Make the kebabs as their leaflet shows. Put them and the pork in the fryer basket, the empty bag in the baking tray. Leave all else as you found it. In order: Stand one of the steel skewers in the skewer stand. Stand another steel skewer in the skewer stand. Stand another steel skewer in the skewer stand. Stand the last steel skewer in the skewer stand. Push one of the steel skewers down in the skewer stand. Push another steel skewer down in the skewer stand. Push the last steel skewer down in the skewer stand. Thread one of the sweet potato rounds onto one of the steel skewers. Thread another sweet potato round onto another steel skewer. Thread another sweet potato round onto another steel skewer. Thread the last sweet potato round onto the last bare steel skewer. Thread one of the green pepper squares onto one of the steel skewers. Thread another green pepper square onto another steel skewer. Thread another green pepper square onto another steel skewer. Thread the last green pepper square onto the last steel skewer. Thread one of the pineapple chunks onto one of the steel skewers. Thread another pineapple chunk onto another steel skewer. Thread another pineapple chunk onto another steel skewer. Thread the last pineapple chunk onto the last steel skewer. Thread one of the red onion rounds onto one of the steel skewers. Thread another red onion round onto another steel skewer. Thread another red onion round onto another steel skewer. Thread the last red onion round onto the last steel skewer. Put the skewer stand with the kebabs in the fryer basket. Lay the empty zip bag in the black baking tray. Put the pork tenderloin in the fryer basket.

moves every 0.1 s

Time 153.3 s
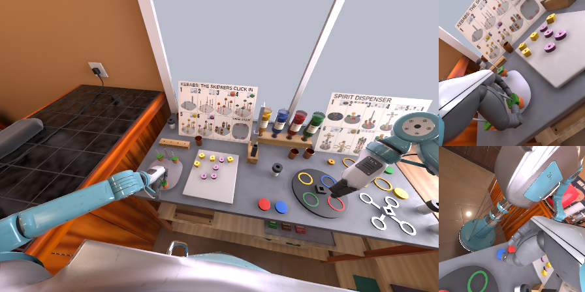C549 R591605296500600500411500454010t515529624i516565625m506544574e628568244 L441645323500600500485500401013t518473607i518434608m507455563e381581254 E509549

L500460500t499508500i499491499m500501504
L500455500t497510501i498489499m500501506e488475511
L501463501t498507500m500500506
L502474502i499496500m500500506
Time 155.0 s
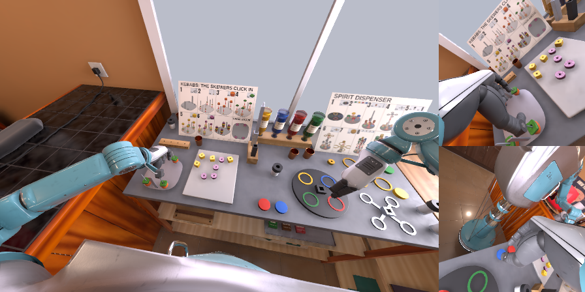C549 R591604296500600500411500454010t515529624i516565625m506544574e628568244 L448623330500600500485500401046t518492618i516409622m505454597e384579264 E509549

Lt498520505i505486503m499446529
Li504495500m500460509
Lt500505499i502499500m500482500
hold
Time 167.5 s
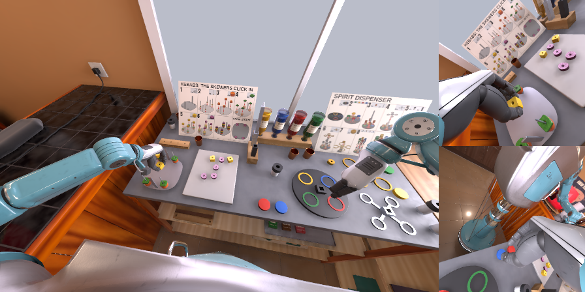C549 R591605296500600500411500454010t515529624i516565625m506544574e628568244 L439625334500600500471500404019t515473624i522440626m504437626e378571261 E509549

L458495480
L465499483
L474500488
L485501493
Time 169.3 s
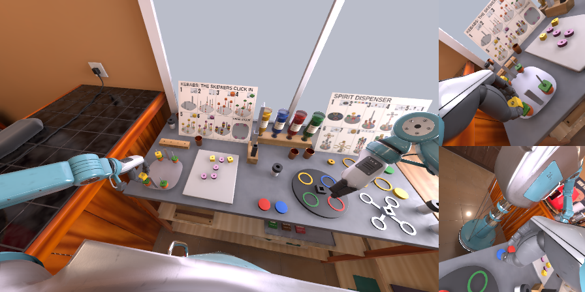C549 R591605296500600500411500454010t515529624i516565625m506544574e628568244 L423635327500600500471500404019t515473625i522440626m504437625e371557254 E509549

L500516500
hold
hold
hold
L500501500t501493498i499505498m500502499
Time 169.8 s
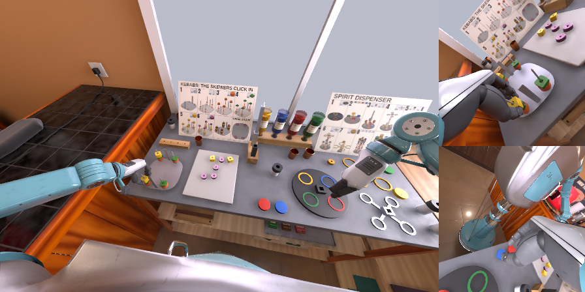C549 R591605296500600500411500454010t515529624i516565625m506544574e628568244 L423639327500600500471500404019t515473625i522440626m504437625e372561254 E509549

L500502500t499500500i500501500m500501500
Lt500501500i500499500m500499500
L500498500t500501500i500498500m500498500
L500487500t500502500i500497500m500497500
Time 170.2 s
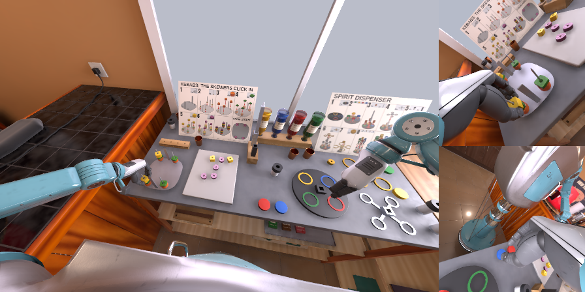C549 R591605296500600500411500454010t515529624i516565625m506544574e628568244 L423639327500600500471500404023t515475625i522438626m504436626e372561254 E509549

L500474500t500502500i500497500m500497500
L500468500t500507500i500489500m500492500
L501470500t500510500i500486500m500489500
L506477502500499500500t500506500
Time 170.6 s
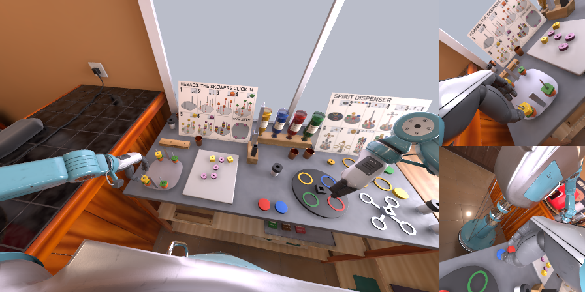C549 R591605296500600500411500454010t515529624i516565625m506544574e628568244 L423627327500600500471500404037t515481625i522428626m504428626e369549256 E509549

L512485504500497500500
L523493508500495500500i499499500e508538502
L532499511500493500500e518559507
L543503514500492500500
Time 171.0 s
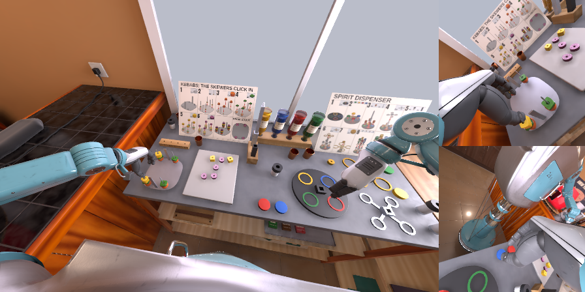C549 R591605296500600500411500454010t515529624i516565625m506544574e628568244 L432624330500600500478500402045t515484625i521423626m504423626e373563258 E509549

L549505516500491500500
L552506518500490500500
L552508517500489500500
L552510516500489500500
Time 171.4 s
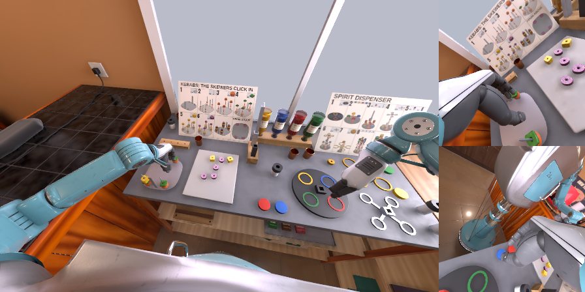C549 R591605296500600500411500454010t515529624i516565625m506544574e628568244 L453626337500600499493499400045t515484625i521423626m504423626e393588268 E509549

L552510516500490500500
L552510517501490501500
L552510517501490501500
L551510516501490500500e556509521
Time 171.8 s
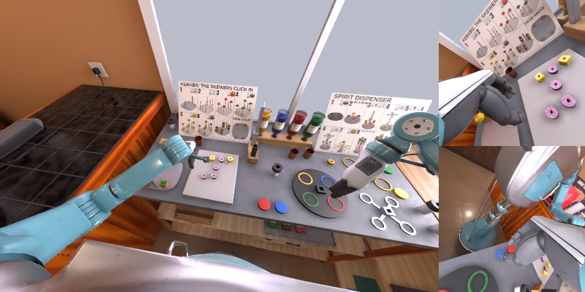C549 R591605296500600500411500454010t515529624i516565625m506544574e628568244 L475631344500600500508500400045t515484625i521423626m504423626e419599279 E509549

L551510516500489499500e555503519
L551510516500489500500
L551510517501490500500
L551511517501490500500
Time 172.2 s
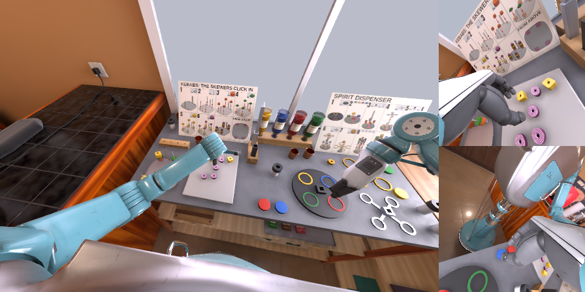C549 R591605296500600500411500454010t515529624i516565625m506544574e628568244 L497635351500600499524500403045t515484625i521423626m504423626e443598286 E509549

L549511516500490499500e555482513
L541509513500492499500e544477515
L530506510501494500500e531478512
L515503505
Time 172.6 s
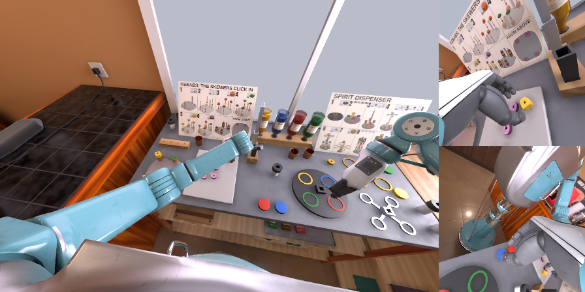C549 R591605296500600500411500454010t515529624i516565625m506544574e628568244 L515639357499600499535500407045t515484625i521423626m504423626e463590292 E509549

L505501502
hold
hold
hold
hold
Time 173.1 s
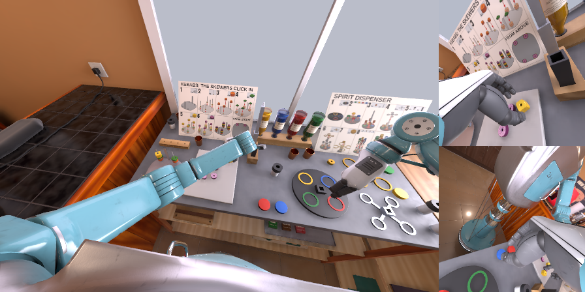C549 R591605296500600500411500454010t515529624i516565625m506544574e628568244 L516639357500600500536500407045t515484625i521423626m504423626e465589292 E509549

hold
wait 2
L499507501500498500500t500494500i500508500m500506500e500498502
L498515502500497500500e502495504
L499519503500496500500t500494500i500508499m500506500e504494504
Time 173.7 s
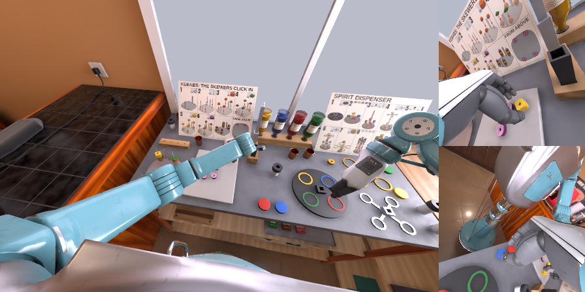C549 R591605296500600500411500454010t515529624i516565625m506544574e628568244 L516642358500600500538500407036t515480625i521429626m504428626e465588293 E509549

L500518502500496500500t500495499i500508499m500506499e506493503
L500515501t500495500i500507500m500506500e504495501
L500509501t500496500m500505500e501497501
Lt500496500i500506500m500505500e499499501
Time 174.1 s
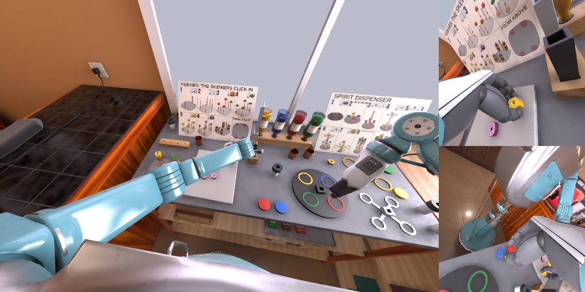C549 R591605296500600500411500454010t515529624i516565625m506544574e628568244 L516648358500600500541500409023t515474625i521437626m504434625e467586294 E509549

Lt500495500i500507500m500505500
Lt500499500i500502499m500505500
L500499500t500496499i500504498m500501499
L500491500t501491498i500506498m500501499e494497504
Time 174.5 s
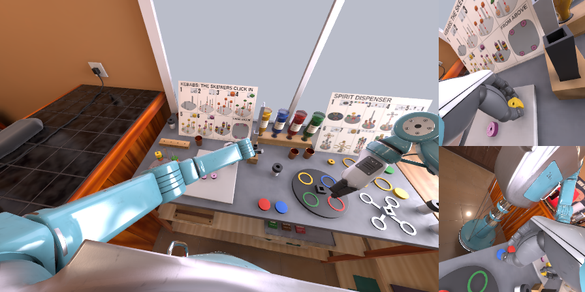C549 R591604296500600500411500454010t515529624i516565625m506544574e628568244 L516648358500600500541500409021t515475625i521439626m504438626e467586294 E509549

L498482500t501485496i500509497m500502498e489494509
L493477500t501485496i500510497m500503499e483492512
L488479499500501500500t501485496m500505498e477496510
L479483500500503500500e470501507
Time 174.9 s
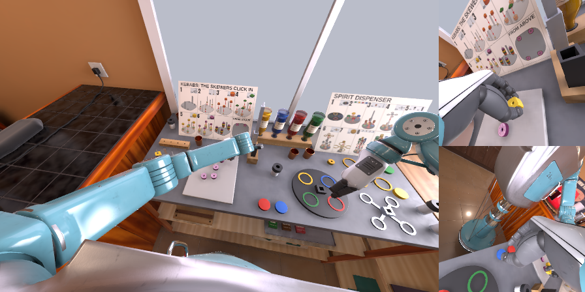C549 R591605296500600500411500454010t515529624i516565625m506544574e628568244 L513640358500600500541500409019t515472624i522440626m504437625e460583299 E509549

L471488499499504500500e463504505
L461489499499504500500e454504503
L454488499500505500500e449505498
L450487499500505500500
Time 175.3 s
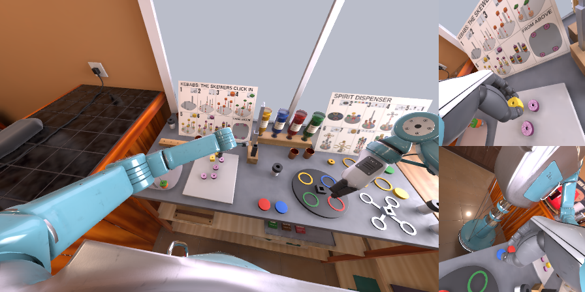C549 R591605296500600500411500454010t515529624i516565625m506544574e628568244 L497634358500600500534500406019t515472624i522440626m504437625e441585299 E509549

L450487499500505500500
L450487499499506500500
L450487499499506500500
L450487499500505500500
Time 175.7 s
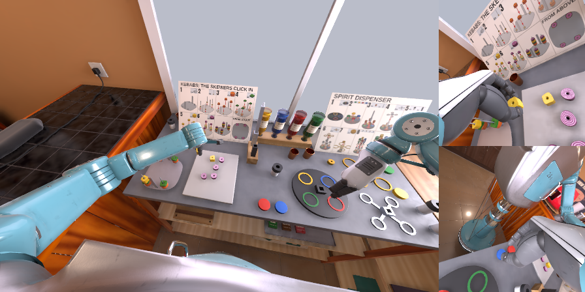C549 R591605296500600500411500454010t515529624i516565625m506544574e628568244 L476629357500600500526500404019t515472624i522440626m504437625e419584296 E509549

L450488499500505500500
L451489499499506500500e455482485
L453493499499506500500e458480484
L461496500500505500500
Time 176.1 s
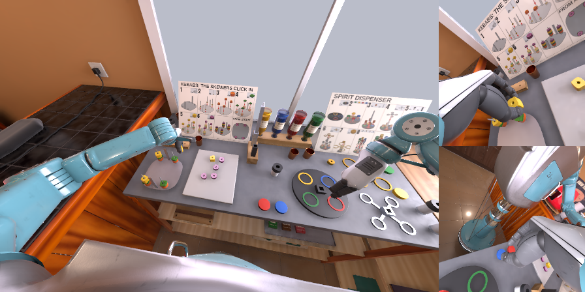C549 R591605296500600500411500454010t515529624i516565625m506544574e628568244 L455624357500600500518500402019t515472624i522440626m504437625e400577289 E509549

L471500499500503500500
L484501500
L494501500
hold
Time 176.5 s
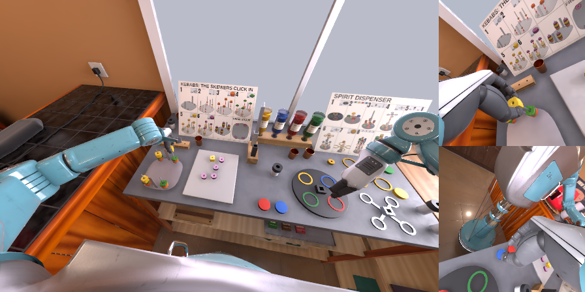C549 R591605296500600500411500454010t515529624i516565625m506544574e628568244 L447624357500600500515500401019t515472624i522440626m504437625e394574285 E509549

hold
hold
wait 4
L500506502
L500513503t502485496i498511496
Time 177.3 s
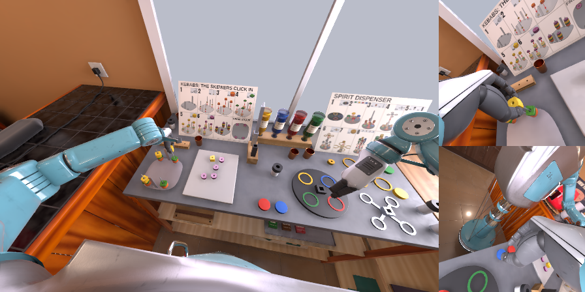C549 R591605296500600500411500454010t515529624i516565625m506544574e628568244 L447625357500600500516500401019t515472624i522440626m504437625e394575285 E509549

L501520502500501500500
L500525500
L500528500
L500526500
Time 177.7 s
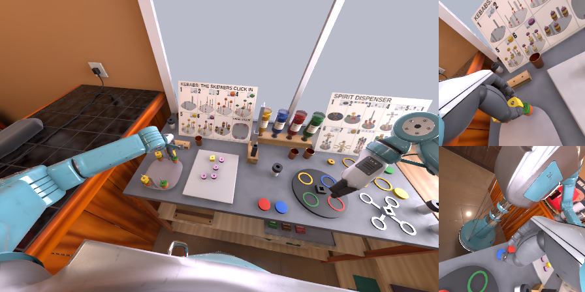C549 R591605296500600500411500454010t515529624i516565625m506544574e628568244 L447635357500600500515500401018t515473624i520440626m504438625e396578284 E509549

L500516499
hold
L500500500
hold
Lt501489497i500508498m500503499
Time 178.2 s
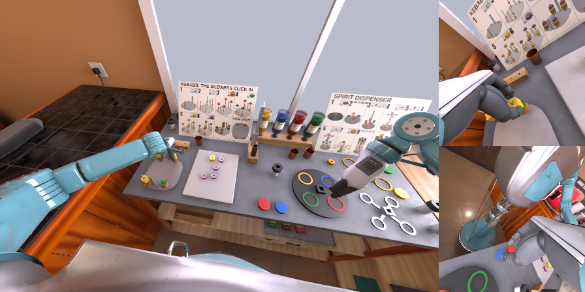C549 R591605296500600500411500454010t515529624i516565625m506544574e628568244 L447639357500600500515500401018t516473624i520440626m504438625e397580284 E509549

L500501500t500496499i500503499m500501499
L500502500t500501500i500499500m500499500
Lt500501500i500499500m500499500
L500498500t500502500i500498500m500498500
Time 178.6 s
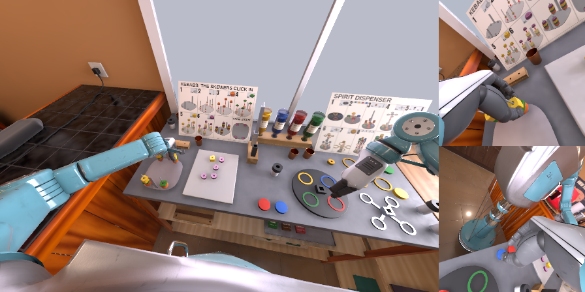C549 R591605296500600500411500454010t515529624i516565625m506544574e628568244 L447640357500600500515500401022t515474625i520438626m504437625e397580284 E509549

L500487500t500502500i500498500m500497500
L500475500t500505500i500493500m500494500
L500469500t500509500i500487500m500489501e494486505
L501469500i500487500m500490501
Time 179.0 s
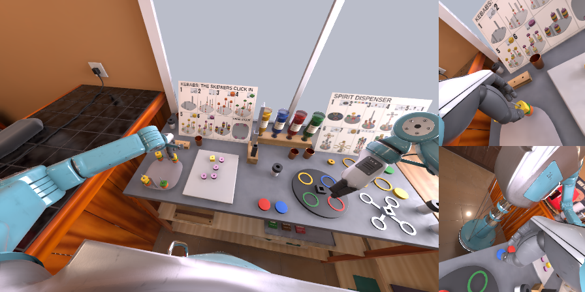C549 R591605296500600500411500454010t515529624i516565625m506544574e628568244 L447631357500600500515500401033t515479625i520431626m504430625e395577285 E509549

L505476501t500504500m500493500
L512485501500502500500
L521494502500504500500
L529502501499505500500
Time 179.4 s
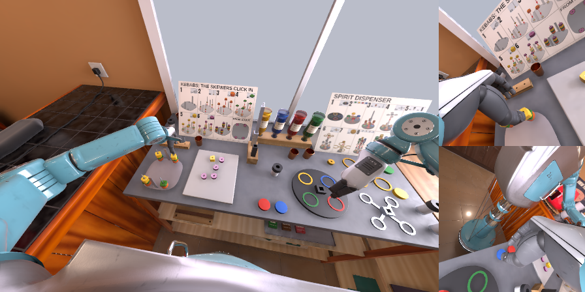C549 R591605296500600500411500454010t515529624i516565625m506544574e628568244 L452624358500600500512500401045t515483625i520423626m504423625e397576287 E509549

L539510502499506500500
L546516503500508500500
L550519503501509500500
L550519502501508500500e535511513
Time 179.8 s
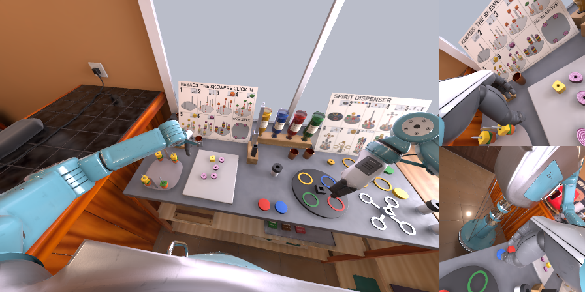C549 R591605296500600500411500454010t515529624i516565625m506544574e628568244 L470630359500600500501500400045t515483625i520423626m504423625e410582293 E509549

L549519502500508500500
L547518503500508500500
L539516502500507500500
L528511501501505500500
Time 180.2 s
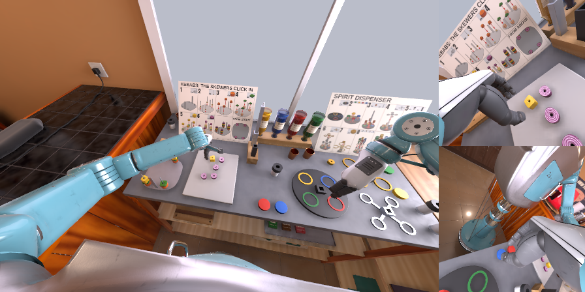C549 R591605296500600500411500454010t515529624i516565625m506544574e628568244 L490638360500600499490499400045t515483625i520423626m504423625e425585297 E509549

L515506500
hold
hold
hold
hold
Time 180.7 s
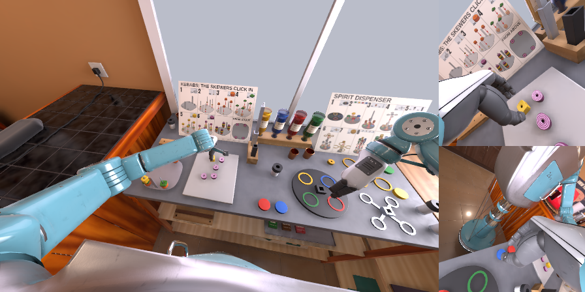C549 R591605296500600500411500454010t515529624i516565625m506544574e628568244 L494639360500600500488500401045t515483625i520423626m504423625e428586297 E509549

hold
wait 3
L500507500500499500500t500494500i501507500m500505500
L500514500500498500500
L500519500500498500500t500494500i500507500m500505500
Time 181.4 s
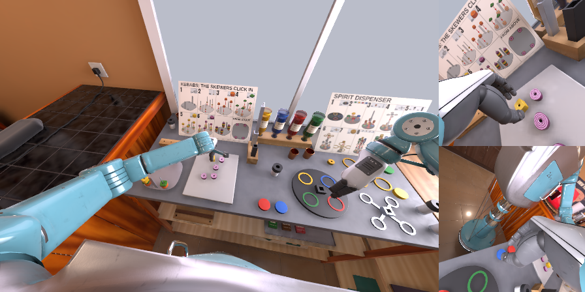C549 R591605296500600500411500454010t515529624i516565625m506544574e628568244 L494643360500600500490500401035t515478625i521429626m504428625e429587297 E509549

L500519500500497500500t500495500i500507500m500505500
L500515500t500496500i500507500m500505500
L500510500t500496500i500507499m500505500
Lt500495500i500508499m500505500
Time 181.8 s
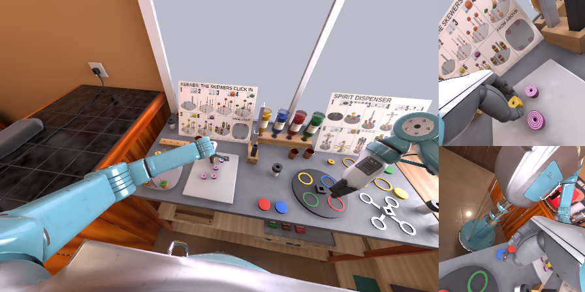C549 R591605296500600500411500454010t515529624i516565625m506544574e628568244 L494648360500600500492500400024t515474625i521436626m504433625e431589295 E509549

Lt500495500m500505500
Lt500500499i500501500m500505500
L500499500t500500499m500505500
L499490500m500505500
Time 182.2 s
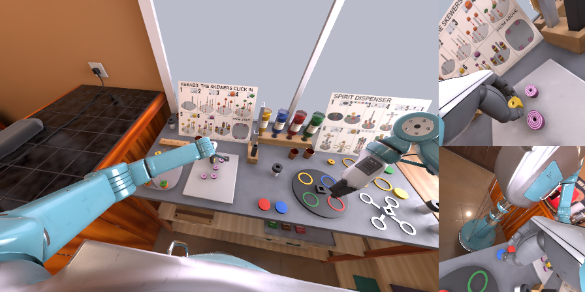C549 R591605296500600500411500454010t515529624i516565625m506544574e628568244 L494648360500600500492500400022t515475624i521437626m504439626e431589295 E509549

L498480499t500496499i500503499m500500499e491492505
L494476495t501491499i500506499m500501499
L488478491t501486497i499509497m500502498
L479482486t501485496i499509497m500504498
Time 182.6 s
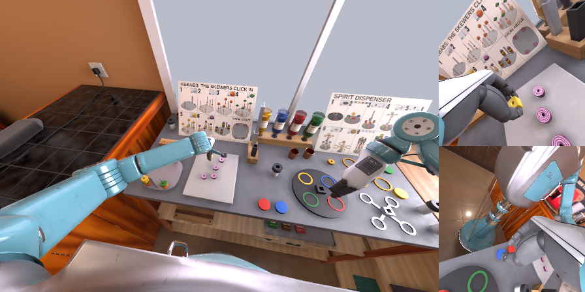C549 R591605296500600500411500454010t515529624i516565625m506544574e628568244 L490638357500600500492500400019t515473624i521439626m504439625e425586296 E509549

L471485480i499510496m500505498
L464486475i500510497
L459486471t502486497
L457485469
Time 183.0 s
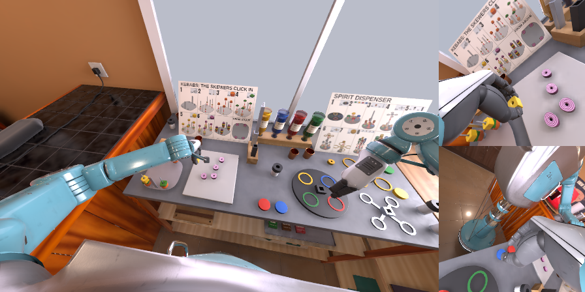C549 R591605296500600500411500454010t515529624i516565625m506544574e628568244 L474632346500600501492501400019t515473624i522439625m504439625e409584290 E509549

L457485469e453481478
L457485469
L456486469
L457488470
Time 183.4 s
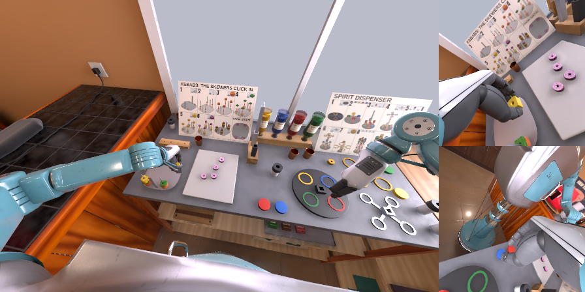C549 R591605296500600500411500454010t515529624i516565625m506544574e628568244 L456626333500600501492501400018t515473624i522439626m504439625e389575279 E509549

L459491471
L466495476
L474499481
L486501490
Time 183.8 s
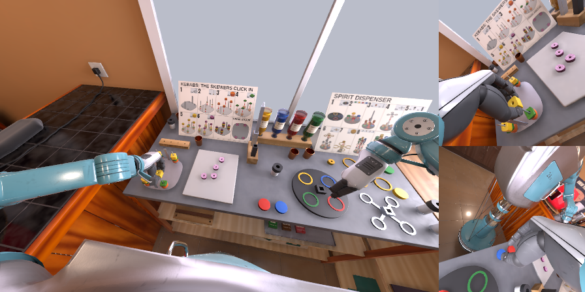C549 R591605296500600500411500454010t515529624i516565625m506544574e628568244 L443624323500600500492500400018t515473624i522439626m504439625e376562267 E509549

L495500497
hold
hold
hold
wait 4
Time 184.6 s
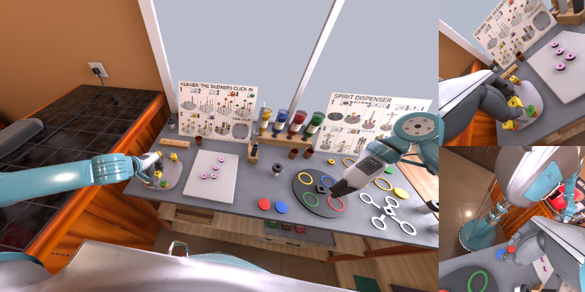C549 R591605296500600500411500454010t515529624i516565625m506544574e628568244 L442624323500600500492500400018t515473624i522439626m504439625e375561266 E509549

L500507501
L500515502
L500522502
L500525501
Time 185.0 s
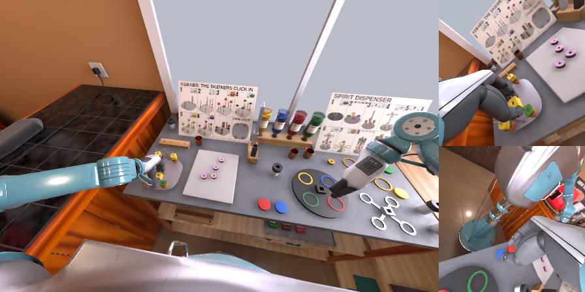C549 R591605296500600500411500454010t515529624i516565625m506544574e628568244 L442629324500600500492500400018t515473624i522439626m504439625e376564267 E509549

L500527500
L500525500
L500516499
L500506499
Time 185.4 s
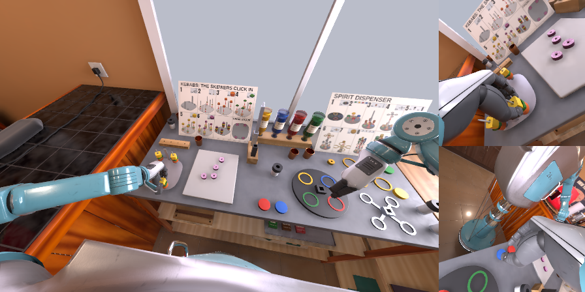C549 R591605296500600500411500454010t515529624i516565625m506544574e628568244 L442639324500600500492500400018t515473624i522439626m504439625e378569266 E509549

hold
L500500500
Lt501489497i499507497m501503499
L500501500t500496499i500503499m500501499
Lt500501500i500499500m500499500
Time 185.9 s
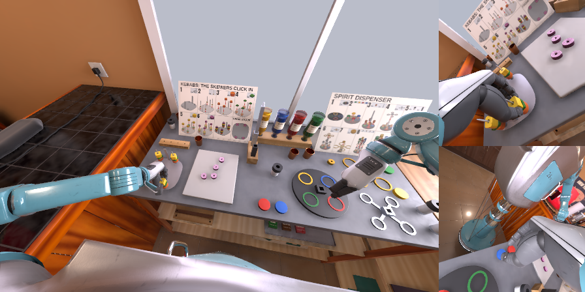C549 R591605296500600500411500454010t515529624i516565625m506544574e628568244 L442640324500600500492500400019t515473624i522439625m504439625e378569266 E509549

L500501500t500501500i500499500
L500499500t500502500i500498500m500498500
L500488500t500502500i500498500m500497500
L500476501t500505500i500493500m500493500
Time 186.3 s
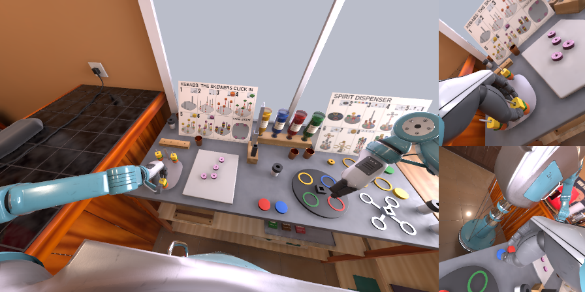C549 R591605296500600500411500454010t515529624i516565625m506544574e628568244 L442636324500600500492500400025t514476625i522436625m504436625e378568266 E509549

L500470501t501509500i500488500m500488500
L501470501t501509500i500487500m500487500
L504476501i499491500e498489505
L509483503t500502500
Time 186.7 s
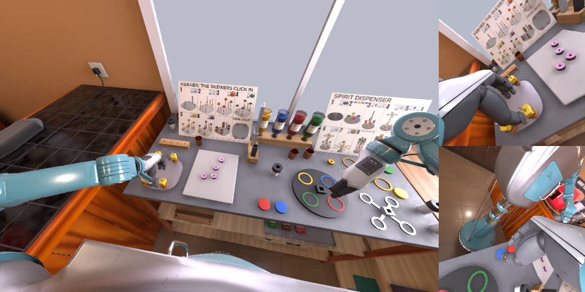C549 R591605296500600500411500454010t515529624i516565625m506544574e628568244 L443625324500600500492500400047t515485625i521423626m504422625e376563267 E509549

L518492505500501500500
L526501506500502500500
L535509509500502500500
L542515511500502500500
